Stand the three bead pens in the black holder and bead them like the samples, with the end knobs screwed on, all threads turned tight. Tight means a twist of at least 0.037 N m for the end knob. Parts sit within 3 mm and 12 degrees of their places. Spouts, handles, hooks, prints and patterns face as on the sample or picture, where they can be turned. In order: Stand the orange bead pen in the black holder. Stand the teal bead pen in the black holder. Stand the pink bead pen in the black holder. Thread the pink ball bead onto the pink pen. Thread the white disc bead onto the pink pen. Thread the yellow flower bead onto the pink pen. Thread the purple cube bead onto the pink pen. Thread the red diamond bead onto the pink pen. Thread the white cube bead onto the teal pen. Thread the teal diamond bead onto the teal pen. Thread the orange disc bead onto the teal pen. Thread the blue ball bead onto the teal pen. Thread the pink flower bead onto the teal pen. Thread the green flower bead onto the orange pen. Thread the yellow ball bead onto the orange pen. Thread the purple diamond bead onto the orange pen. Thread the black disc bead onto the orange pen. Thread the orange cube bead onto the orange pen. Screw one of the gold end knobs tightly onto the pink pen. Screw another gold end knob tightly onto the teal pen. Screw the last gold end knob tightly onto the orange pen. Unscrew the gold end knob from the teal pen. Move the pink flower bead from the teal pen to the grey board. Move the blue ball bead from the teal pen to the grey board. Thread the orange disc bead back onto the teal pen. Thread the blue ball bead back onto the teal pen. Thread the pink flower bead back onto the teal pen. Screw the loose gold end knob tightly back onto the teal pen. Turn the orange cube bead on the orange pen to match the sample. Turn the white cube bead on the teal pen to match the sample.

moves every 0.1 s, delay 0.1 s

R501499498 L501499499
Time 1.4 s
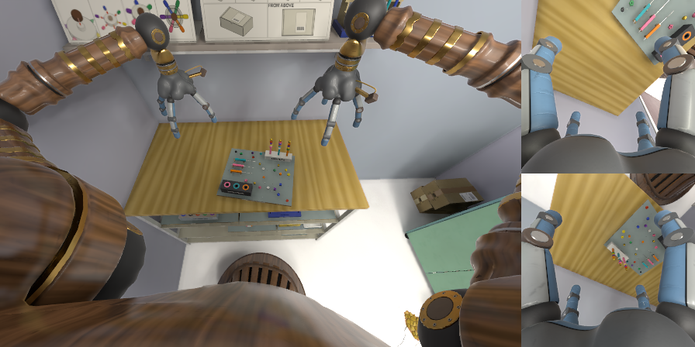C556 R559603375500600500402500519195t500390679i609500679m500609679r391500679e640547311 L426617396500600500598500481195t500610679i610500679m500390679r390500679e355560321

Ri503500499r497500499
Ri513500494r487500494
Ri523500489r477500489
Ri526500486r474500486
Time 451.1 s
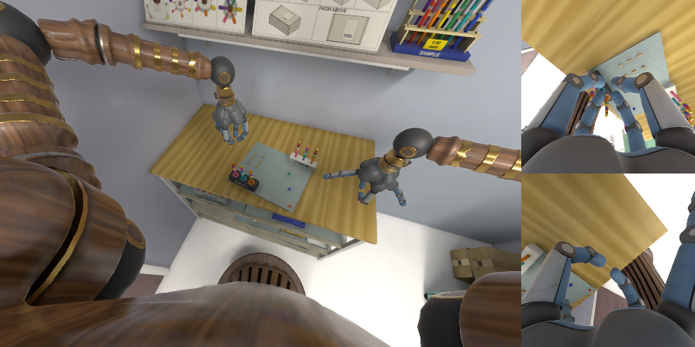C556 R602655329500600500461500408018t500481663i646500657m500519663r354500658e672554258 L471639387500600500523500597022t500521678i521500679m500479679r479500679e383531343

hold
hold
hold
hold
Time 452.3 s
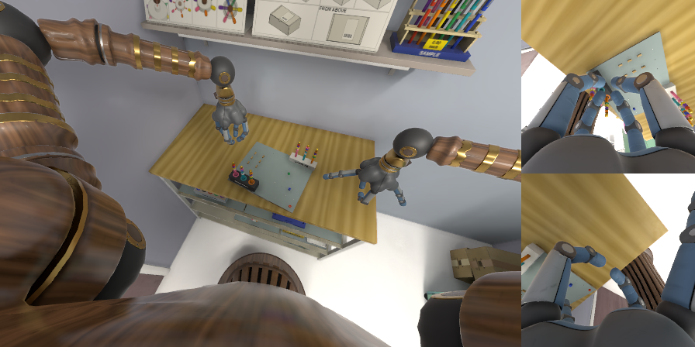C556 R602655329500600500461500408018t500481663i646500657m500519663r354500658e672554258 L471639387500600500523500597022t500521678i521500679m500479679r479500679e383531343

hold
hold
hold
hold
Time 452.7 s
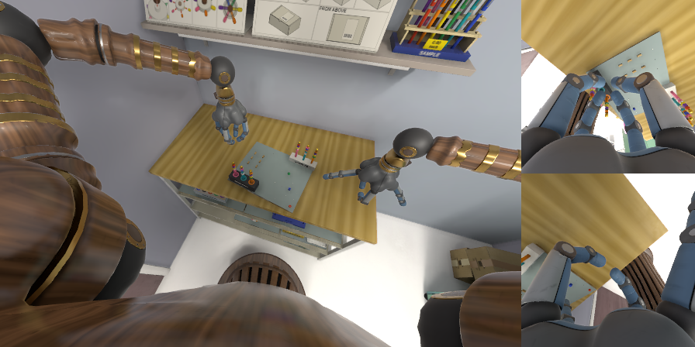C556 R602655329500600500461500408018t500481663i646500657m500519663r354500658e672554258 L471639387500600500523500597022t500521678i521500679m500479679r479500679e383531343

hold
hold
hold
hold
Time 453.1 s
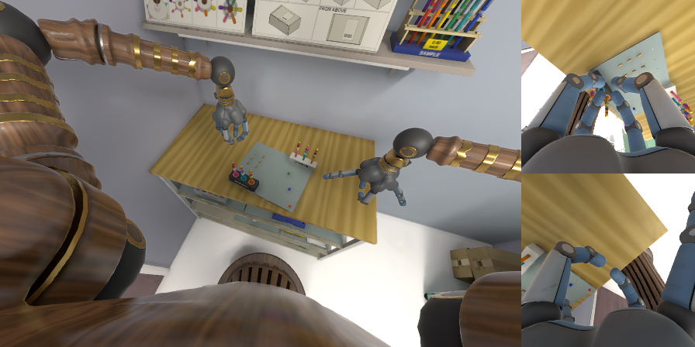C556 R602655329500600500461500408018t500481663i646500657m500519663r354500658e672554258 L471639387500600500523500597022t500521678i521500679m500479679r479500679e383530343

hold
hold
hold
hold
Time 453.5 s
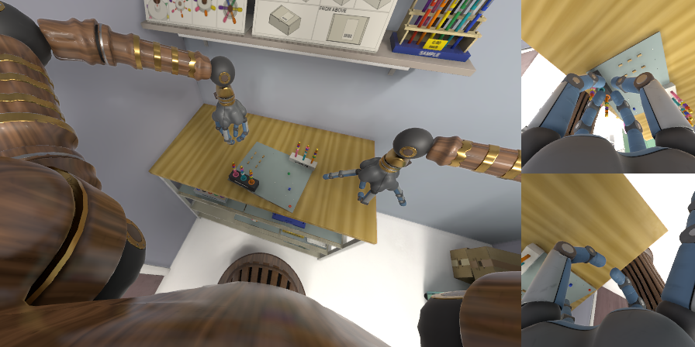C556 R602655329500600500461500408018t500481663i646500657m500519663r354500658e672554258 L471639387500600500523500597022t500521678i521500679m500479679r479500679e383531343

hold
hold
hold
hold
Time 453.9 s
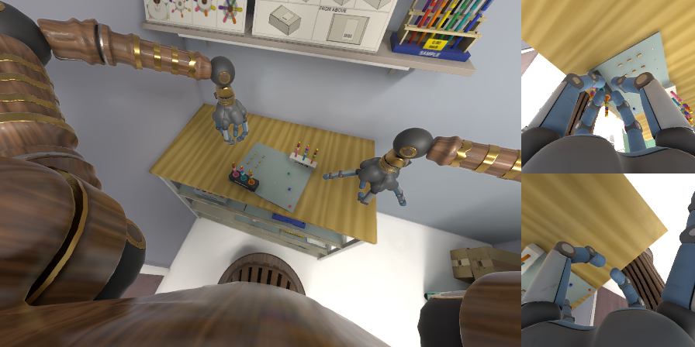C556 R602655329500600500461500408018t500481663i646500657m500519663r354500658e672554258 L471639387500600500523500597022t500521678i521500679m500479679r479500679e383531343

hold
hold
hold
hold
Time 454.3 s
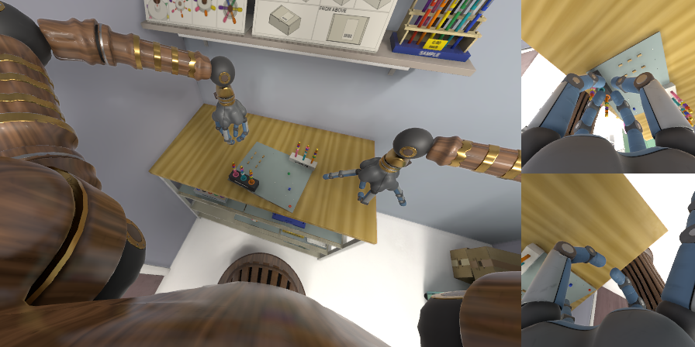C556 R602655329500600500461500408018t500481663i646500657m500519663r354500658e672554258 L471639387500600500523500597022t500521678i521500679m500479679r479500679e383531343

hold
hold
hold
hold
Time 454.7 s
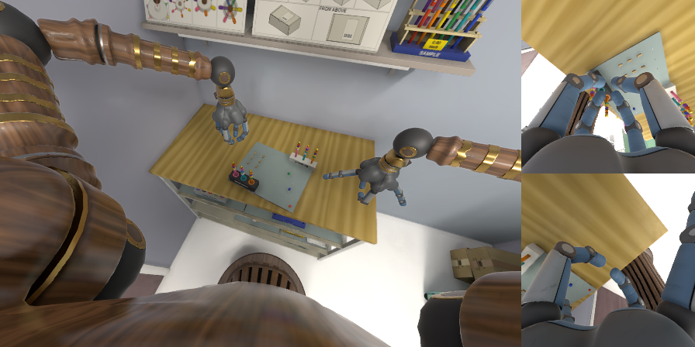C556 R602655329500600500461500408018t500481663i646500657m500519663r354500658e672554258 L471639387500600500523500597022t500521678i521500679m500479679r479500679e383531343

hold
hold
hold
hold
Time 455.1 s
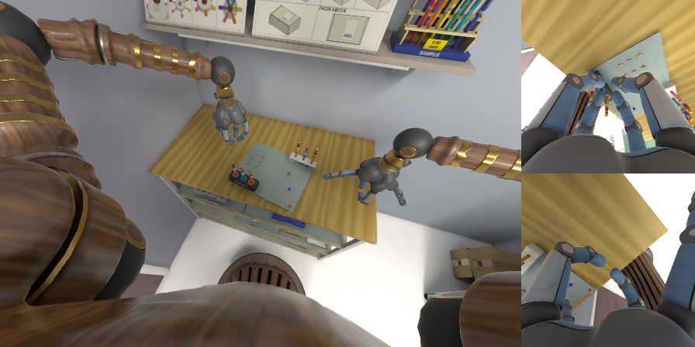C556 R602655329500600500461500408018t500481663i646500657m500519663r354500658e672554258 L471639387500600500523500597022t500521678i521500679m500479679r479500679e383531343

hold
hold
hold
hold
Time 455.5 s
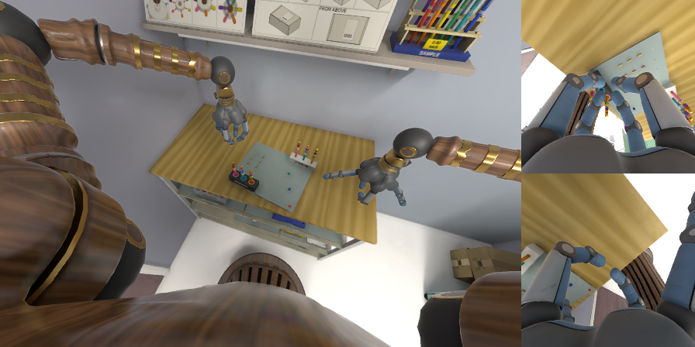C556 R602655329500600500461500408018t500481663i646500657m500519663r354500658e672554258 L471639387500600500523500597022t500521678i521500679m500479679r479500679e383531343

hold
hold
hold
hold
